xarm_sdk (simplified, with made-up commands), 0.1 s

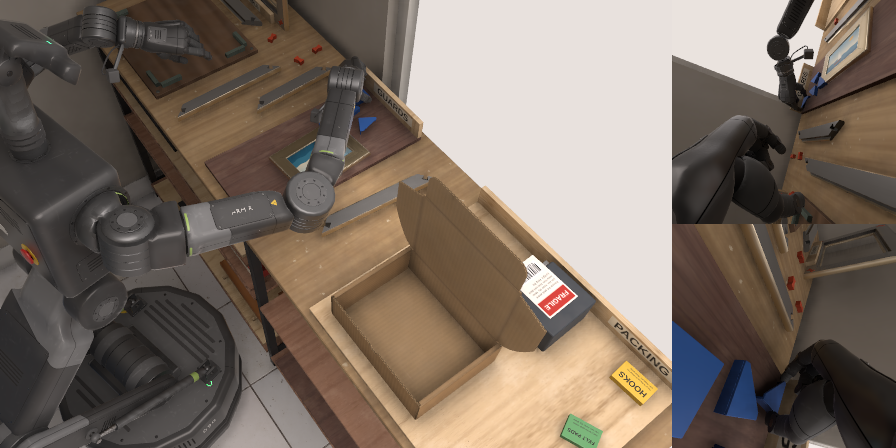R 744 -179 28, 58 -21 -79, 34 94 0, 25, tips 15 19 124, 15 73 125, 6 43 73, -10 40 66, -21 39 59. L 491 117 134, 58 -3 -81, -44 83 -34, 34, tips 15 -13 124, 15 -81 125, 6 -43 75, -10 -40 66, -22 -39 59. Base. Camera -170 -875 1158, 42 36 -83, 65 -76 0
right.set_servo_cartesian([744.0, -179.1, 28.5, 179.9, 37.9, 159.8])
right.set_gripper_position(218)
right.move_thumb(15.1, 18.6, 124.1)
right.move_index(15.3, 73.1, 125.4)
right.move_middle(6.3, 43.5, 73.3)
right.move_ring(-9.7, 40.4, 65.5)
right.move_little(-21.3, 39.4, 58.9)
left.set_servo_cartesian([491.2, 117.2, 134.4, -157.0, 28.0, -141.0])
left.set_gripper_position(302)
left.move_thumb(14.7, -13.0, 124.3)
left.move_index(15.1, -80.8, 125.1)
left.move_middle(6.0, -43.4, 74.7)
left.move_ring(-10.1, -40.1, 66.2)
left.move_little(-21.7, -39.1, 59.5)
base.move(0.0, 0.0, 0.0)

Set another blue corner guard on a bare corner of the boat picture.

right.set_servo_cartesian([742.0, -179.9, 44.3, 179.8, 37.9, 159.8])
right.set_gripper_position(86)
right.move_thumb(16.0, 24.4, 123.2)
right.move_index(16.0, 67.2, 124.6)
right.move_middle(6.2, 43.5, 70.8)
right.move_ring(-9.7, 40.4, 63.0)
right.move_little(-21.2, 39.4, 56.3)
left.set_servo_cartesian([491.0, 117.1, 134.5, -157.1, 28.1, -141.0])
left.set_gripper_position(303)
left.move_thumb(14.7, -12.8, 124.3)
left.move_index(15.1, -81.0, 125.2)
left.move_middle(6.5, -43.4, 74.5)
left.move_ring(-10.2, -40.2, 65.6)
left.move_little(-20.8, -39.4, 59.4)
base.move(-0.1, 0.0, 0.0)
